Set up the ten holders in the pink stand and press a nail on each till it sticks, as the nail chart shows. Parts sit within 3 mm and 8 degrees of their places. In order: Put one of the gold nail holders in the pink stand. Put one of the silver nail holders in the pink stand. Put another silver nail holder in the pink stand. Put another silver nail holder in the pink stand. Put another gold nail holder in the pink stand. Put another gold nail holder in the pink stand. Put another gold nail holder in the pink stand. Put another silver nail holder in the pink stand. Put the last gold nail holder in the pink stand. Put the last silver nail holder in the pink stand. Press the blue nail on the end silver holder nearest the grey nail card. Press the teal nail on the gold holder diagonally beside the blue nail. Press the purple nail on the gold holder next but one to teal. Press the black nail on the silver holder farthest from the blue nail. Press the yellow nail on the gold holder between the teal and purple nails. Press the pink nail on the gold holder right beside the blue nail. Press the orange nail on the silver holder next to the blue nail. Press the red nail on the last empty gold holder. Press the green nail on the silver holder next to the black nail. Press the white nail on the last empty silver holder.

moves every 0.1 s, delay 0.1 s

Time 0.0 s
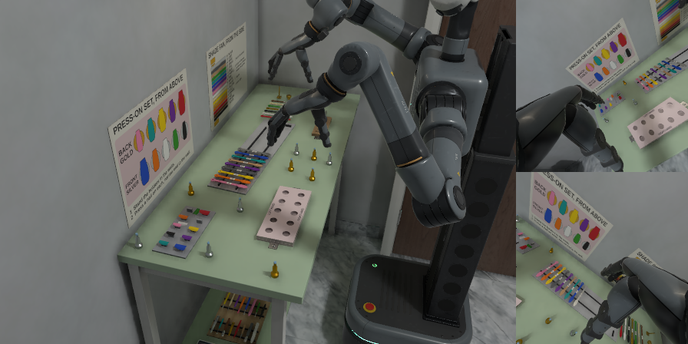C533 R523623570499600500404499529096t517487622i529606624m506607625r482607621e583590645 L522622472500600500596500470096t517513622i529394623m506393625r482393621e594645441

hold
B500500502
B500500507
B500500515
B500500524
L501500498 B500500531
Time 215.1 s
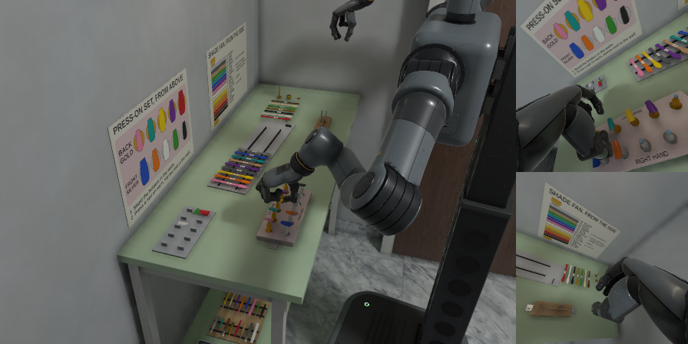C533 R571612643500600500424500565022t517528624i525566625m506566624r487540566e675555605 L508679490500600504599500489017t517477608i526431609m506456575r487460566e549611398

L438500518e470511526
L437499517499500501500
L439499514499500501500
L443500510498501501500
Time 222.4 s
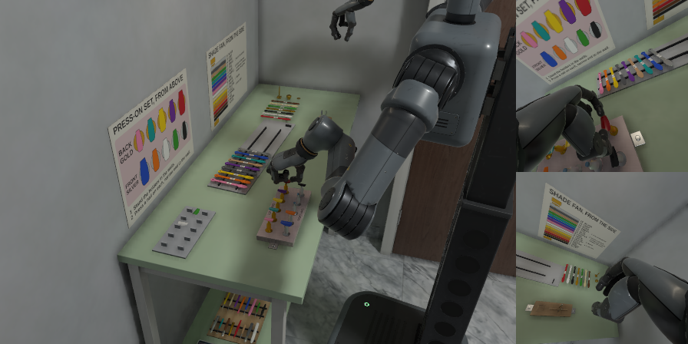C533 R571612643500600500424500565022t517528624i525566625m506566624r487540566e675555605 L517686523504599513599498488013t517475608i526435609m506456571r487459563e541636423

L500505501
L500505500
L500504499
hold
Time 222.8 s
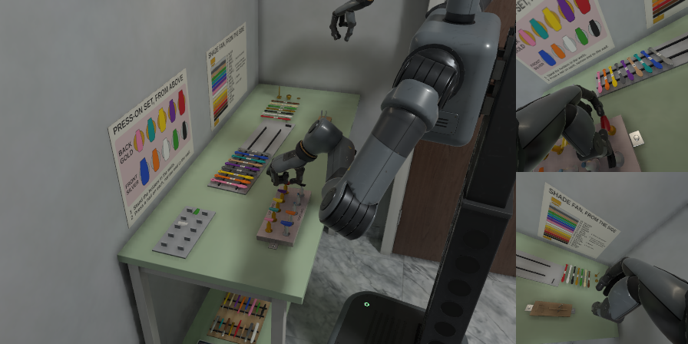C533 R571612643500600500424500565022t517528624i525566625m506566624r487540566e675555605 L517688523504599513599498488013t517475608i526435609m506456571r487459563e542636423

L500502499
L500500500
L500498500
L500496500
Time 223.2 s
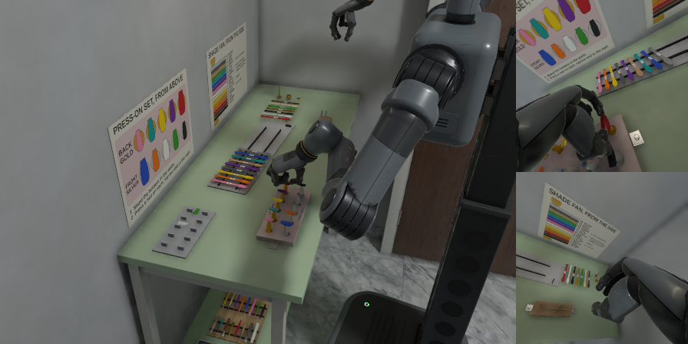C533 R571612643500600500424500565022t517528624i525566625m506566624r487540566e675555605 L517688523504599513599498488013t517475608i526435609m506456571r487459563e542636423

hold
hold
hold
hold
hold
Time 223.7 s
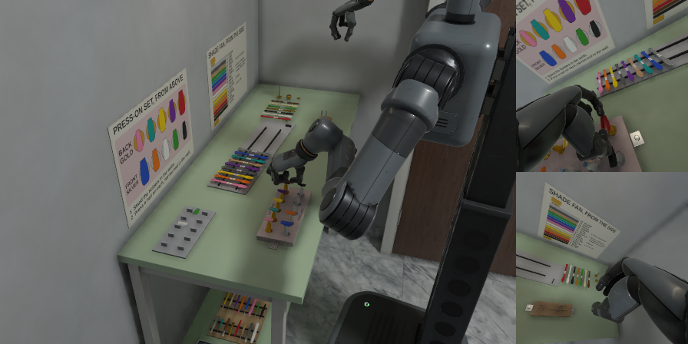C533 R571612643500600500424500565022t517528624i525566625m506566624r487540566e675555605 L517687523504599513599498488013t517475608i526435609m506456571r487459563e542636423

L500502499
L500504499
hold
hold
hold
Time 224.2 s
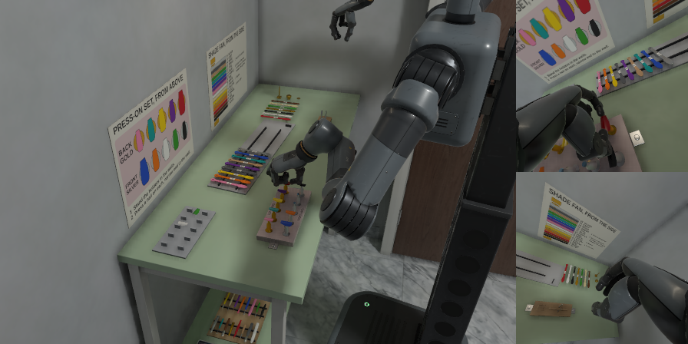C533 R571612643500600500424500565022t517528624i525566625m506566624r487540566e675555605 L517688523504599513599498488013t517475608i526435609m506456571r487459563e542636423

Li500501500
Lt500500501i500501500
Lt500501500i500499500
Lt500502500i500498500
Lt500503500i500497500
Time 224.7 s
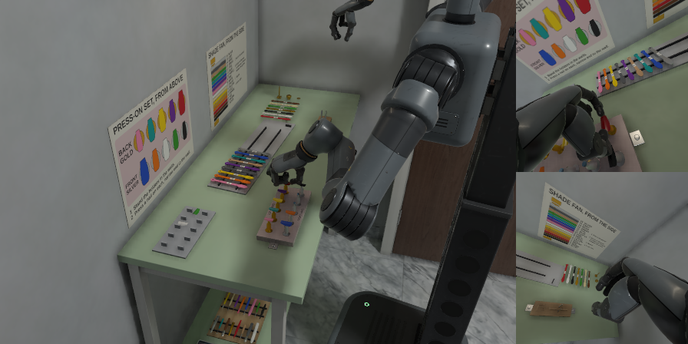C533 R571612643500600500424500565022t517528624i525566625m506566624r487540566e675555605 L517688523504599513599498488013t517475608i526435609m506456571r487459563e542636423

Lt500504500i500496500
Li500495500m500500502r500500502
Lm500500503r500501502
Lt501500500r500501502
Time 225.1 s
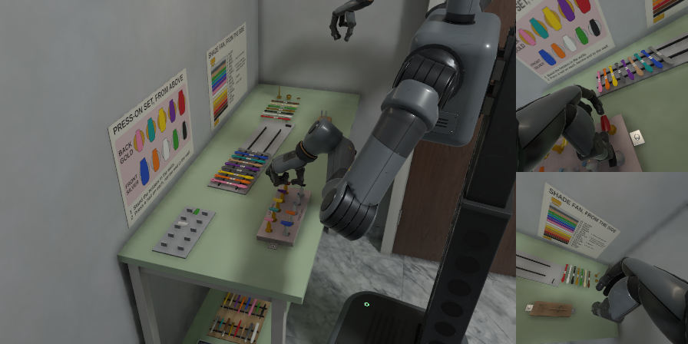C533 R571612643500600500424500565022t517528624i525566625m506566624r487540566e675555605 L517688523504599513599498488019t517479608i526430609m506456572r487459564e542636423

Lm500500502
L500495500500503500500t500499499r500500501e495494498
L500485500499509501500e490487494
L495480501499514501500
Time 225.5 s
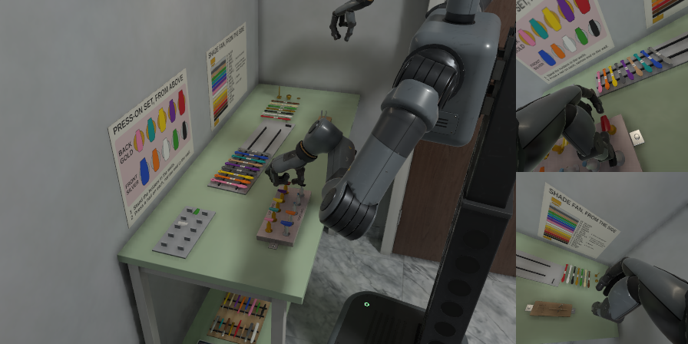C533 R571612643500600500424500565022t517528624i525566625m506566624r487540566e675555605 L517687523504599513599498486020t517479608i526428609m506456575r487460566e541635422

L485483502499516500500
L475488504498518500500
L468493505498521501500
L463496505499522501500
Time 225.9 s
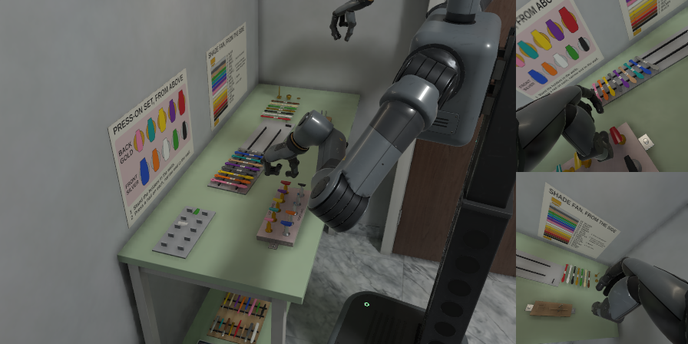C533 R571612643500600500424500565022t517528624i525566625m506566624r487540566e675555605 L511680524506599509593498463020t517479607i526428609m506456575r487460566e535627419

L462498505499522501500
L462499505499523501500e480473503
L461500504500523501500
L460500501500523501500
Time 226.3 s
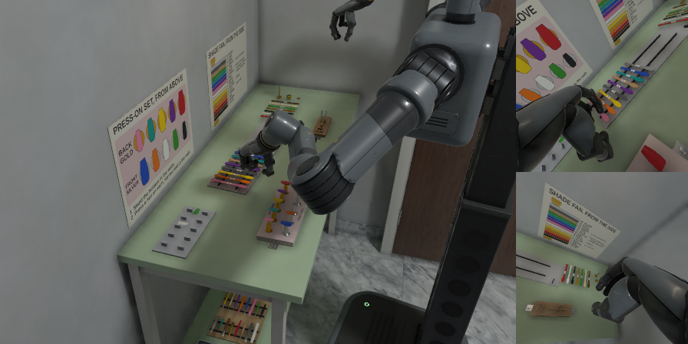C533 R571612643500600500424500565022t517528624i525566625m506566624r487540566e675555605 L495679526507600504575498434020t517479607i526428609m506456575r487460566e526616420

L461501499499523501500
L462500496500523502500
L462500492500523502500
L463500487500523502500
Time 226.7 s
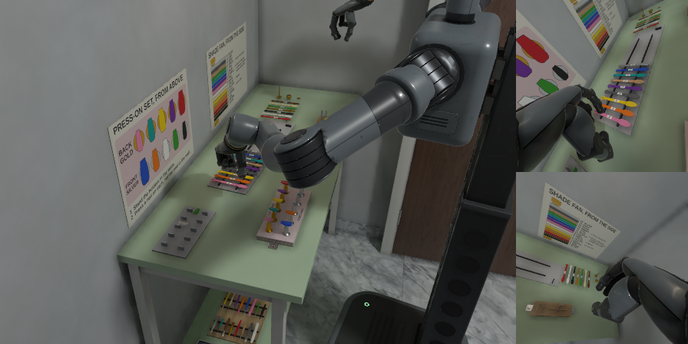C533 R571612643500600500424500565022t517528624i525566625m506566624r487540566e675555605 L478679526506600501548499412020t517479607i526428609m506456575r487460566e518605424

L465499482500523502500
L470500477500523502500
L474500474500523502500
L478504472500523502500
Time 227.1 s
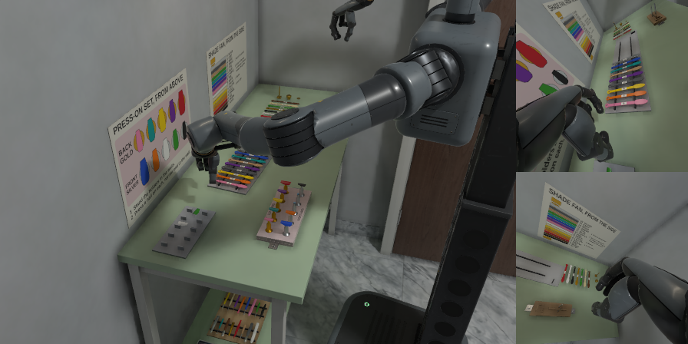C533 R571612643500600500424500565022t517528624i525566625m506566624r487540566e675555605 L462679519502600500515500401020t517479607i526428609m506456575r487460566e514599429

L481508473500522501500
L485512477500516501500
L489515484500508501500
L493517489
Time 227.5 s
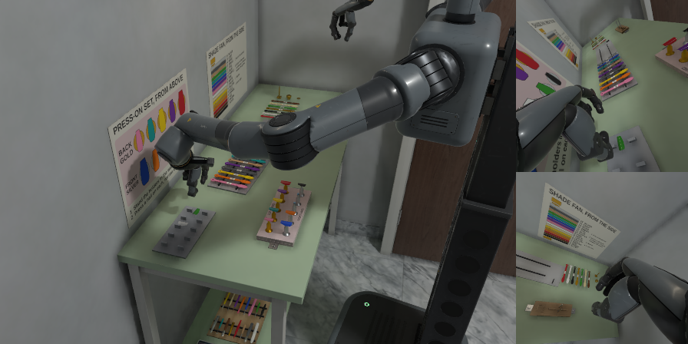C533 R571612643500600500424500565022t517528624i525566625m506566624r487540566e675555605 L454682508500600500485500401020t517479607i526428609m506456575r487460566e513603434

L496519494
L498519497
L499518498
L500513499
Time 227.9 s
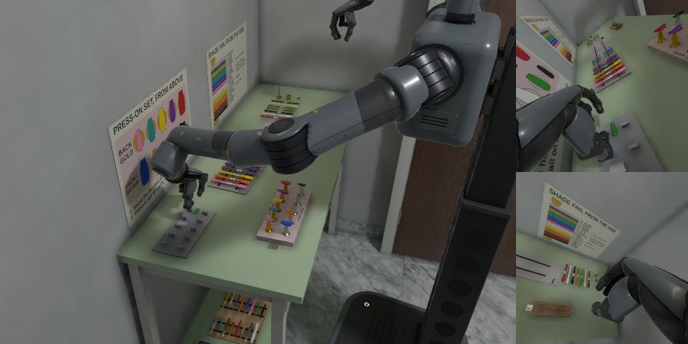C533 R571612643500600500424500565022t517528624i525566625m506566624r487540566e675555605 L451690504500600500483500401020t517479607i526428609m506456575r487460566e513608438

L500506500
hold
hold
hold
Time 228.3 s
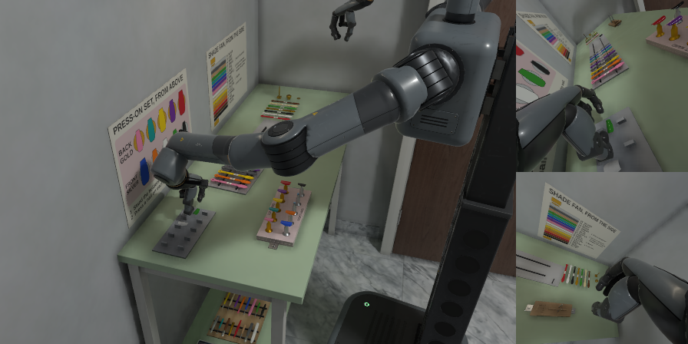C533 R571612643500600500424500565022t517528624i525566625m506566624r487540566e675555605 L451693504500600500483500401020t517479607i526428609m506456575r487460566e513610440

hold
L500505500t501498500i500503499
L500509500500501500500
L501510500i500502500
L500509501t500499500i500501500
